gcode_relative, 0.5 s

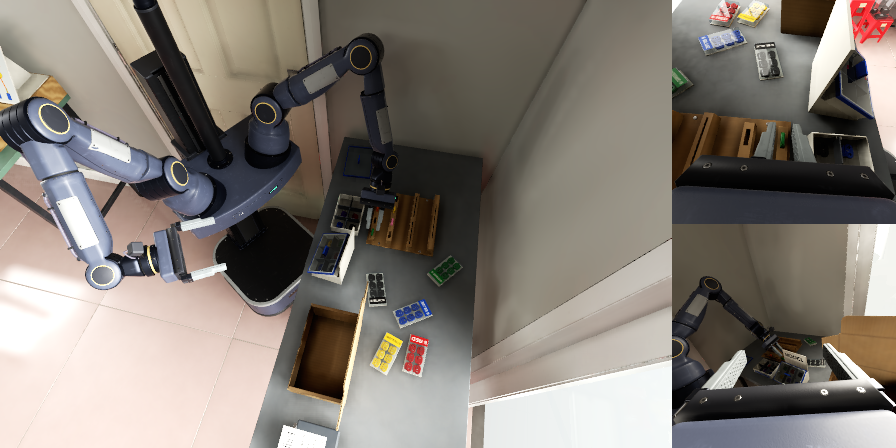R 385 -220 393, 39 91 -16, 90 -41 -12, 110. L 501 217 68, 35 -57 -74, -85 -53 0, 23. Base. Camera 869 -263 1131, -38 32 -87, 70 71 -4

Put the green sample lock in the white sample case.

T2 G91 G1 X-0.2 Y-0.5 Z-30.7
